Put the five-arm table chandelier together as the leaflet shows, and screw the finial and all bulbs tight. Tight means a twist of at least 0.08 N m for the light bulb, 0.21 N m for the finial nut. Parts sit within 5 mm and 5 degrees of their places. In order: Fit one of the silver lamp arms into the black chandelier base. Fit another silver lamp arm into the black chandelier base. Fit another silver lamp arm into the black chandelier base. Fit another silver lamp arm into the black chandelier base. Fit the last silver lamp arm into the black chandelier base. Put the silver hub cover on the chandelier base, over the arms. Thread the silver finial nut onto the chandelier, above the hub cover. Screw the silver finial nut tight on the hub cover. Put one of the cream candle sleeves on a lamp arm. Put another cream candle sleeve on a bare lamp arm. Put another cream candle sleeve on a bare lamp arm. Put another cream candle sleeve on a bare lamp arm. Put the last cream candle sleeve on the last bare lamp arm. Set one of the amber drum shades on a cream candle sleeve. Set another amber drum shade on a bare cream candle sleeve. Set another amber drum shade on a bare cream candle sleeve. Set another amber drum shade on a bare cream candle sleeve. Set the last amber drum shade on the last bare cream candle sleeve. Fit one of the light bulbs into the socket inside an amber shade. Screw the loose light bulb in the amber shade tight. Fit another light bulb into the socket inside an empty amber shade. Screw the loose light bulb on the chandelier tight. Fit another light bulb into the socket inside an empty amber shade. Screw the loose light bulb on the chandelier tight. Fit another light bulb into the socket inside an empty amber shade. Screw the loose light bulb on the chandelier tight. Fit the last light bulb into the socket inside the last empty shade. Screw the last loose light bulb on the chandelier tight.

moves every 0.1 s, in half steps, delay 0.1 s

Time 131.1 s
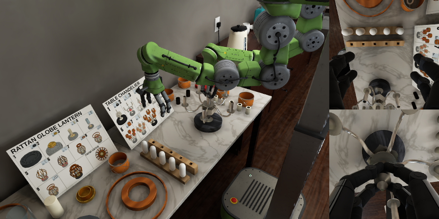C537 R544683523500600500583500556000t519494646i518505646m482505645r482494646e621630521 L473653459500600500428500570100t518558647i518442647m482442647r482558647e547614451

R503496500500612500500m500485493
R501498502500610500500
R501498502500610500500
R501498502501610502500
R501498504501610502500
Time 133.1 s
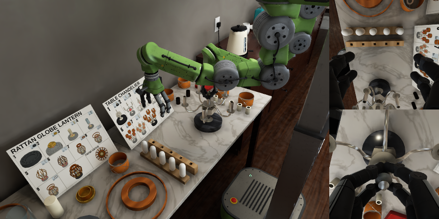C537 R544683523500600500406499534000t519495646i518506646m482505646r482495645e618645521 L473653459500600500428500570100t518558647i518442647m482442647r482558647e547614451

R508498501500604500500t499496500i500501499m500502499r500497500
R508498501500566500500t499490501i500509500m500510500r500490501
R506500500500524500500t500490501i500511500m500510501r500490501
Rt500491501i500510501m500509501
Rt500496500i500506500
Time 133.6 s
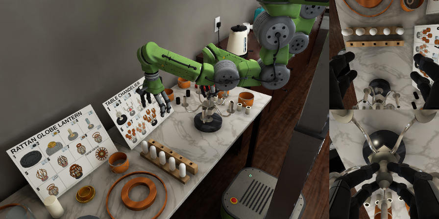C537 R544683523500600500442500582014t518484647i518515646m482514646r482486646e617647522 L473652459500600500428500570100t518558647i518442647m482442647r482558647e547614451

R503498500500492500500t500500499i500501500m500502500
R503498500500454500500t500501500
R503500500500414500500t500501500
R503498500500394500500i500499500
R503498500501390502500
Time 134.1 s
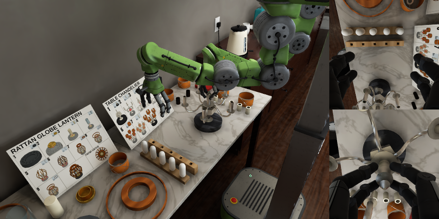C537 R544683523500600500413500550018t518483647i518517646m482517647r482483647e618646522 L473653459500600500428500570100t518558647i518442647m482442647r482558647e547614451

R503498500501390502500
R504500499500390500500
R503498500500390500500
R503498500500390500500
R503498500500390500500
